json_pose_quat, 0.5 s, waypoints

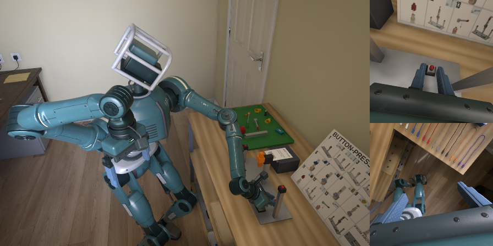R 328 -351 437, 0 0 -100, 0 -100 0, 110. L 635 100 36, 56 56 -62, 71 -71 0, 25. Base. Camera 748 -670 916, -49 67 -56, 82 57 -4
{"right": {"position": [0.328, -0.351, 0.437], "rotation": [0.000, 1.000, 0.000, 0.000], "gripper": 0.110}, "left": {"position": [0.635, 0.100, 0.036], "rotation": [0.169, -0.830, -0.344, -0.405], "gripper": 0.025}, "base": [0.000, 0.000, 0.000]}

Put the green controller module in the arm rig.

{"left": {"position": [0.592, 0.059, 0.068], "rotation": [0.147, -0.852, -0.304, -0.400]}}
